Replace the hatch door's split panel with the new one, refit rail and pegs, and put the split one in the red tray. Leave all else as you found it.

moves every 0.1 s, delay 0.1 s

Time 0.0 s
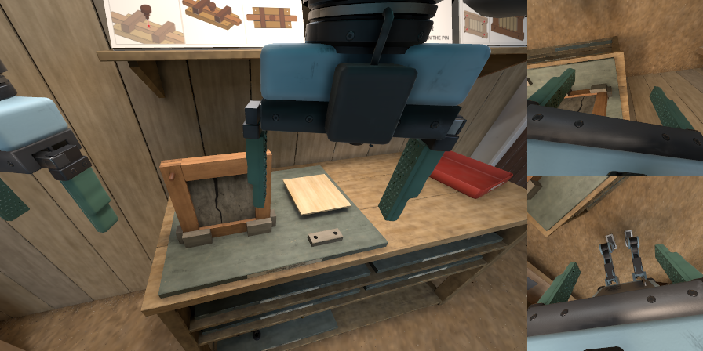C534 R511534289500600500599500487110e584498272 L439543293500600500401500514110e372499257 E508535

hold
R500498500e499502503 L500498500
R500493499e498506509 L500493500e501491497
R500486499e497505511 L500486500e502483494
R500480500501500500500e495500510 L500480499501500500500e502478493
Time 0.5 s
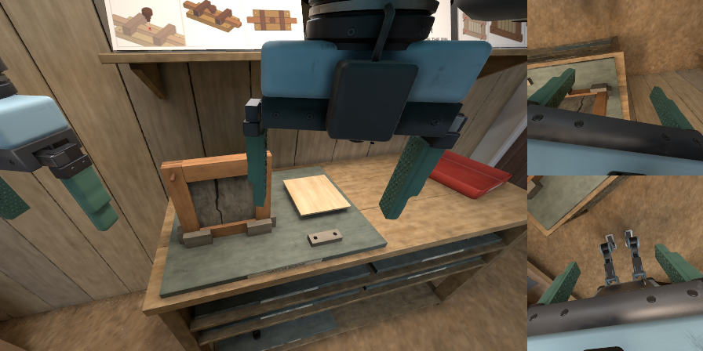C534 R512533289500600500599500487110e584501274 L439543294500600500401500514110e372499257 E508535

R500475499e494495508 L500475499e502475493
R499474499e494490505 L500473499e503473493
R500477500e495488503 L500476499500500500500e502474494
R500479500e496486501 L500479500e501475494
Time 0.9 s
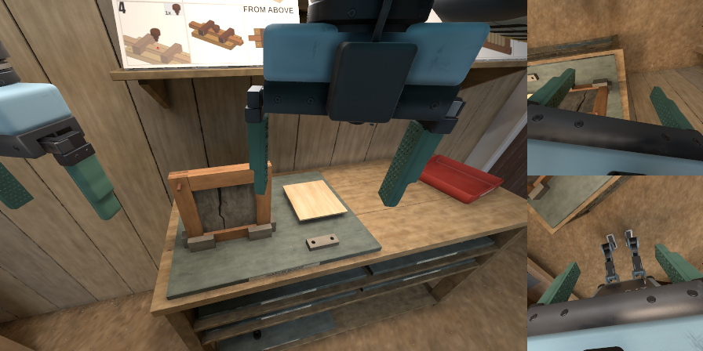C534 R512532292500600501599500486110e582508280 L439541296500600501401500514110e374497257 E508535

R500479499e497485500 L500479500501500500500e502475494
R500480499501500500500e497485499 L500480499e501475495
R500477499e497483498 L500478499e502473494
R500477499e497481496 L500477500e503472493
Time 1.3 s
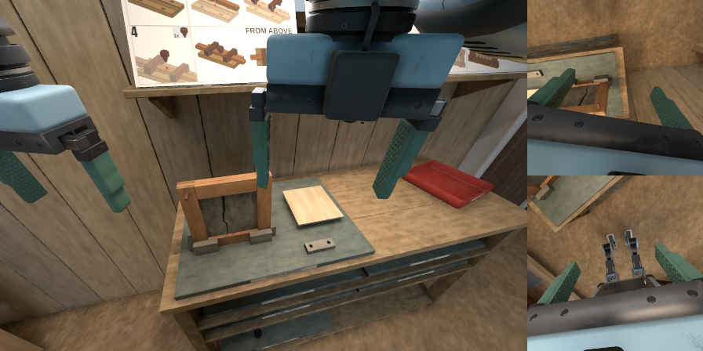C534 R512533296500600502599500487110e581512285 L440542300500600501401500514110e375497259 E508535

R500480500e497482496 L500479500e503473493
R500480500e497483495 L500479499e502474493
R500480499e497483494 L500480499501500500500e503473492
R500480499e497483493 L499481500e503473492
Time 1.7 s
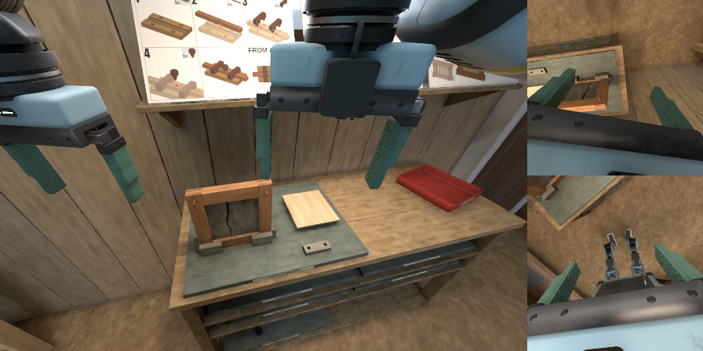C534 R513534301500600502599500487110e581515289 L441543306500600502401500514110e377496262 E508535

R500481500e496483491 L499481500500500500500e505472492
R500483501e496483489 L500482501e507472493
R500488502499500500500e497484487 L500487502499500500500e508473494
R501495503e498490489 L500495503498500500500e507481498
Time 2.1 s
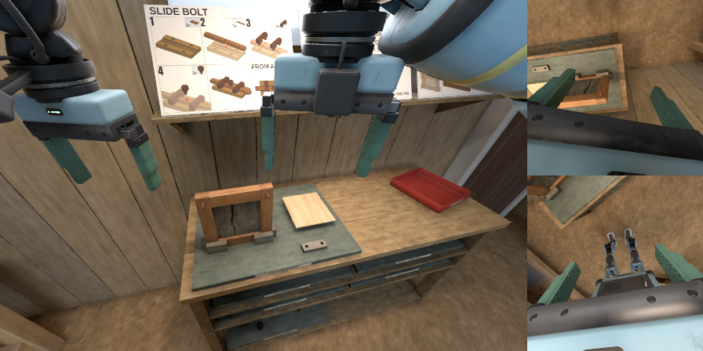C534 R515537311500600501599500487110e581519295 L442546316500600502401500514110e380495268 E508535

R501502504499500500500 L501501503
L500504503
L500501501500500500500
hold
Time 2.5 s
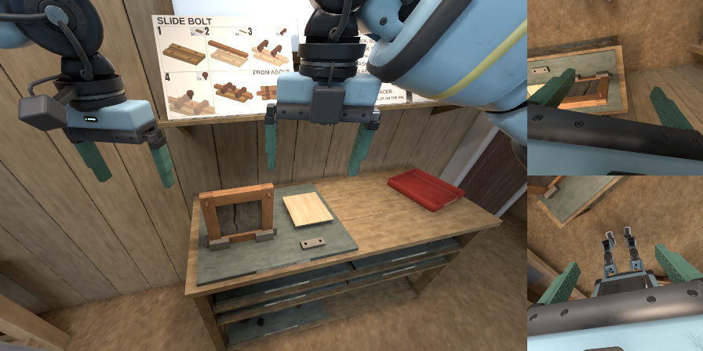C534 R516541317500600499599500486110e581521297 L443551322500600499401500514110e383494273 E508535

R500497498500500500500
B500501502
B502505512
B504513530
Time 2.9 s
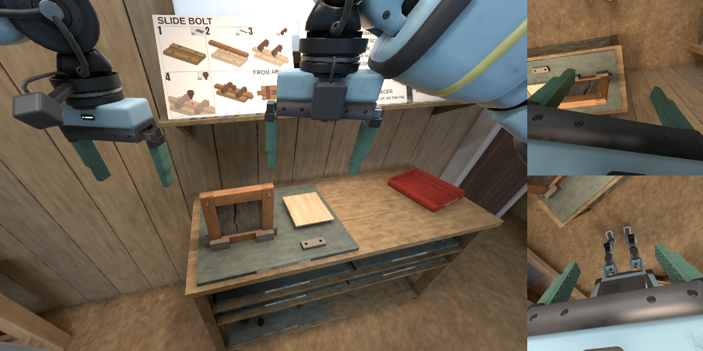C534 R515541317500600499599500487110e581521297 L443550321500600499401500514110e383494273 E508535

B506521547
B507525556
B507524554
B506519543
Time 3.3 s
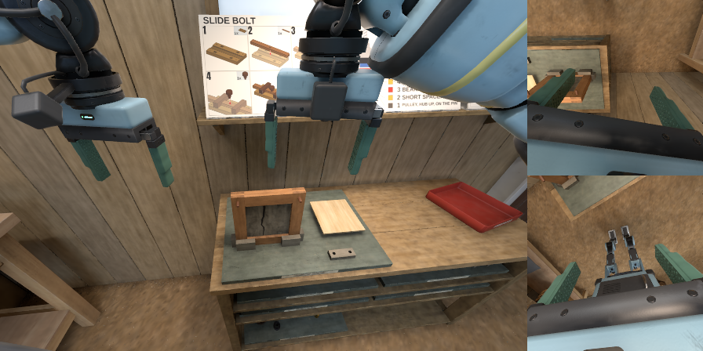C534 R516541317500600499599500487110e585520294 L443550321500600499401501514110e386494274 E508535

B504511525
hold
hold
hold
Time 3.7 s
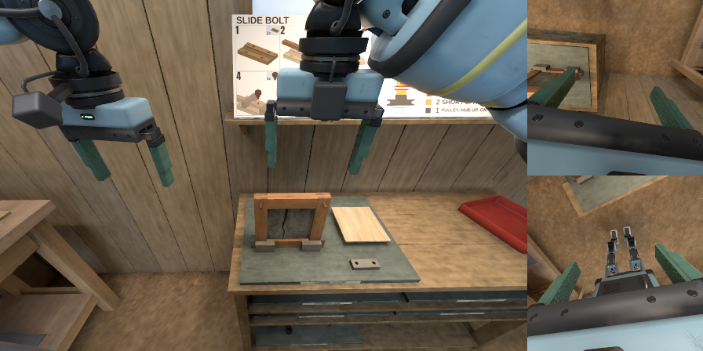C534 R516540317500600499599500486110e581520297 L443550321501600499401501514110e383494273 E508535

hold
hold
hold
hold
